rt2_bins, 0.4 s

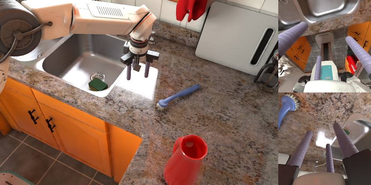R 682 -477 1039, 1 3 -100, -94 34 0, 68. L 582 -118 1219, 0 0 -100, 0 -100 0, 116. Camera 78 -745 1705, 59 24 -77, 43 -90 5

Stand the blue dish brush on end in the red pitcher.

0 107 60 114 123 130 102 105 128 128 128 128 128 128 0
